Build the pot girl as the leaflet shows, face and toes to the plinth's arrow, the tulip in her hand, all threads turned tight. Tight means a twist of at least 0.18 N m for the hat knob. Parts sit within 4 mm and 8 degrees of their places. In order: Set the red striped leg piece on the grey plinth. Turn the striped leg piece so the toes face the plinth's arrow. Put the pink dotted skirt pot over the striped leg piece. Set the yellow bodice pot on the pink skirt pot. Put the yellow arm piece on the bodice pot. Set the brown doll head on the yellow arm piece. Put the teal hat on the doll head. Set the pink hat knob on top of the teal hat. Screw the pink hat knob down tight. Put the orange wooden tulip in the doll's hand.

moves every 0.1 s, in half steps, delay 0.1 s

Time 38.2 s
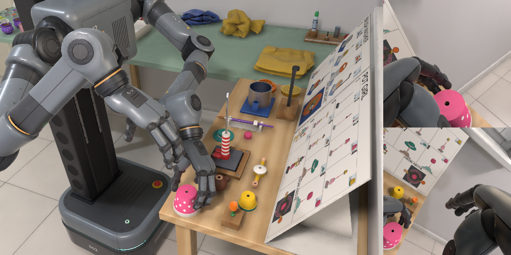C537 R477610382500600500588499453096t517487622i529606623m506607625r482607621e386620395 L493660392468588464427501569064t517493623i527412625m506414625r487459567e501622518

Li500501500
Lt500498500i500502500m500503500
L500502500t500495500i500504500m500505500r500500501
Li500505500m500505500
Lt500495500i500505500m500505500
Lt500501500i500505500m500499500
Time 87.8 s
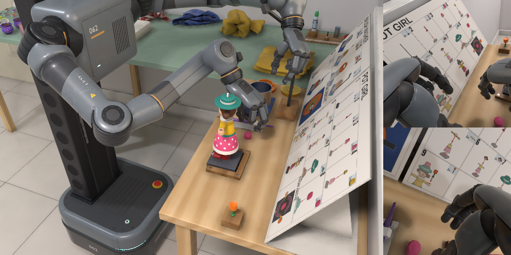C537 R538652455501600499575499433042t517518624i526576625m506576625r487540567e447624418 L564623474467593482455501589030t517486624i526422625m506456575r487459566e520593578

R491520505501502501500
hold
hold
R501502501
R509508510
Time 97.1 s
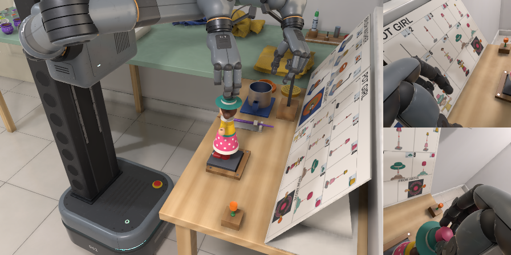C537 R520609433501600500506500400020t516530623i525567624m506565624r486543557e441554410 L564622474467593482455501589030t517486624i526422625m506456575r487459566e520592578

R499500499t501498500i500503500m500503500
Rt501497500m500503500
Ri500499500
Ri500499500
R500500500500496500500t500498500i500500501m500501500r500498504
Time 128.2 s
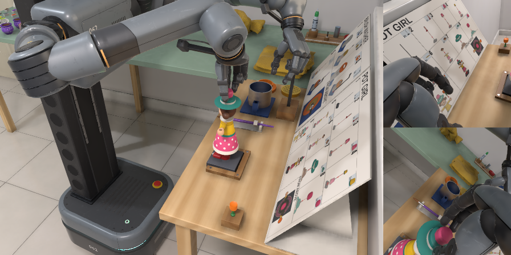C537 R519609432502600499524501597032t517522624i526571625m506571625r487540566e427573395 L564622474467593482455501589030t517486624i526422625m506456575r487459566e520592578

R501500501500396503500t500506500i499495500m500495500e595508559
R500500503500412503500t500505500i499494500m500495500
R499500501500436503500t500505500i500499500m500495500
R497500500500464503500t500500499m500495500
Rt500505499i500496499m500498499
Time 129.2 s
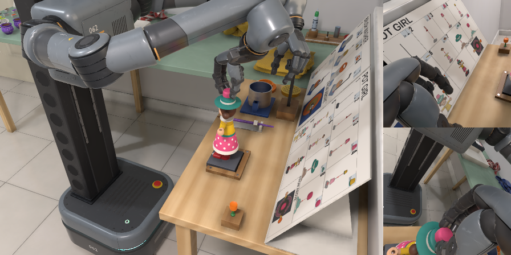C537 R519610432500600500447500585017t516530623i525564625m506563624r487540564e450576409 L564623474467593482455501589030t517486624i526422625m506456575r487459566e520592578

R499498501499532499500i499489496r500500497
R499500501500558500500t503522493i499488496m500490496r500500497e455494463
R499500499500584500500t503523492
R499498499500600500500t504525491i499487496m500489496r500501497
R497498500501606499500t504528489i499486495m500488495e402484449
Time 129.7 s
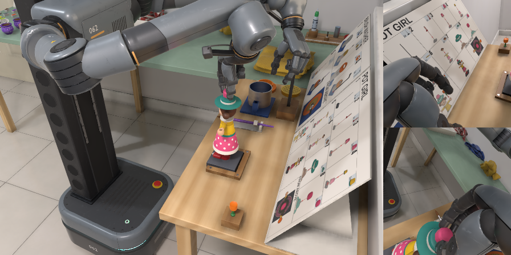C537 R519610432500600498496502600017t516530623i525563625m506563624r487540559e440575401 L564623474466593482455501589030t517486624i526422625m506456575r487459566e520592578

R499500501501608499500m500487494
R499500501499608499500r500501499e409464475
R499498501499604499500t505528489
R500498500500600497500
R500498500500594497500
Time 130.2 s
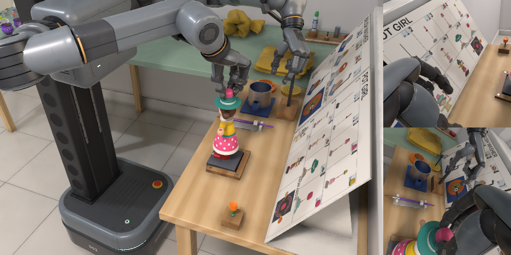C537 R519610433499600499582501558016t515530623i525563624m506563624r487542557e417568392 L564623474466593482455501589030t517486624i526422625m506456575r487459566e520592578

R499498501499592499500
R500498503499594499500
R503500503499598499500e526482511
R501500501499604499500
R501498501500608500500
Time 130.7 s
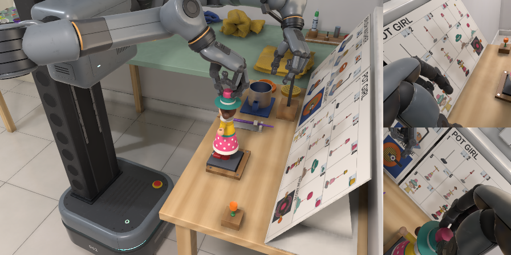C537 R519610433500600500592500462016t515531623i525563624m506563624r487542557e417562394 L564622474467593482455501589030t517486624i526422625m506456575r487459566e520592578

R503498500499608501500e583478537
R503500500499608501500
R501498501497608500500t505524491i499488496m500489495r500501500
R500498500497588503500t502510497i500495498m500495498e570476555
R500498500497566503500t500499500i500501500m500501500r500499500e546460553
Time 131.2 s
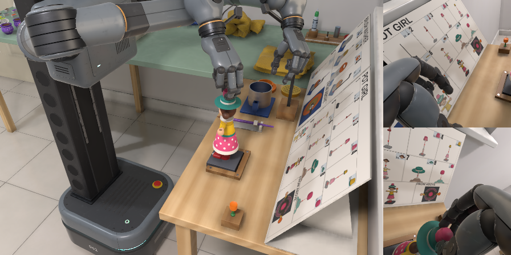C537 R520610433501600500521500402017t515530623i525563624m506563624r486543557e438557406 L564623474467593482455501589030t517486624i526422625m506456575r487459566e520592578

R499498501499538501500t500499500r500499500
R499498501499514501500t500499500i500502500m500502500
Rt501498500i500502500m500501500
R500500500t501495500i500504500m500504500
Rt501494500i501506500m500506500r500499505
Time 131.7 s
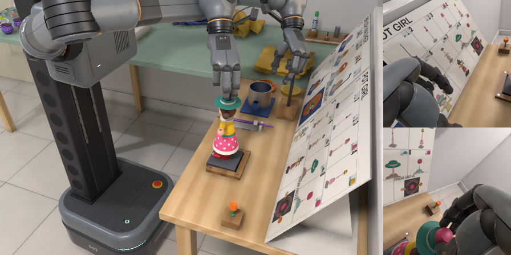C537 R520609433501600499504499400023t515527623i525566625m506566624r487542557e441554410 L564623474467593482455501589030t517486624i526422625m506456575r487459566e520592578

Rt501496500i500504500m500504500
Rr500499505
R499500499500488500500r500500505
R500500500500466500500r500500505e475494485
R500500500503440500500
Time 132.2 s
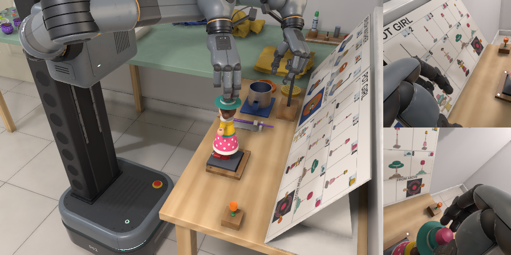C537 R520609433500600499511499401032t516522623i526571625m506571624r487540564e441554410 L564623474466593482455501589030t517486624i526422625m506456575r487459566e520592578

R497498500503414500500
R496498498500398500500e419514447
R496500498500394500500
R497500500501392499500
R499500501501392499500e426520470
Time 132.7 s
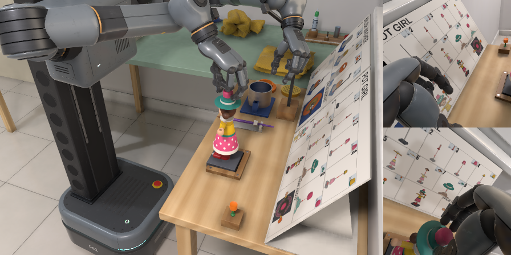C537 R519610433499600499583500445032t516522623i526571625m506571624r487541567e424556398 L564622474467593482455501589030t517486624i526422625m506456575r487459566e520592578

R499500499501398499500
R500498497503404500500
R500498497503408500500
R501498499501410499500
R501498499501412499500e530546491
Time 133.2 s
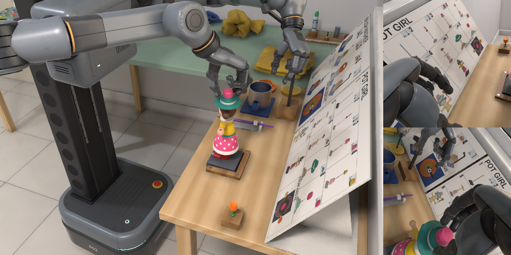C537 R519610433500600499594500534032t516522623i526571625m506571624r487541567e412561393 L564622474467593482455501589030t517486624i526422625m506456575r487459566e520592578

R500498500501406501500
R500502497501398501500
R501500499501394501500
R501500501501392501500t500501500i500499500m500499500
R500498503501392501500t500505500i500495500m500495500
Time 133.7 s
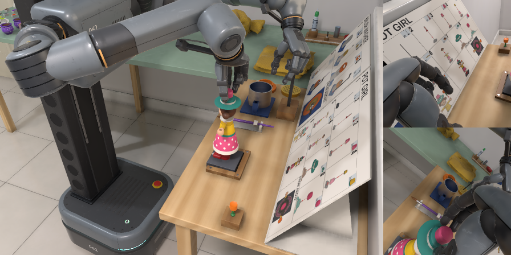C537 R519610432502600499518501598032t516522623i526571625m506571624r487541567e431574396 L564622474467593482455501589030t517486624i526422625m506456575r487459566e520592578

R501498501500394503500e598510559
R501498501500408503500t500504500i500495500m500495500
R500500503500430503500t500504500i500495500m500495500
R499500501499458501500i500500499m500495500
Rt500499500i500501500m500495500
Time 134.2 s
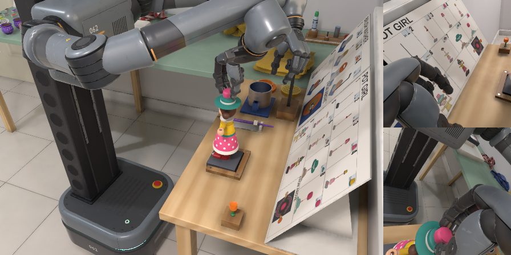C537 R519610433501600500449501586021t517527624i525566625m506563625r487541567e448576407 L564623474467593482455501589030t517486624i526422625m506456575r487459566e520592578

R499500499499498501500t500501500i500497500m500499500
Rt501512497i499492499m500495498r500500498
Rt502517496i499490498m500494497r500500497
Rt502515496
Rt502517495i499491497m500492496r500500497
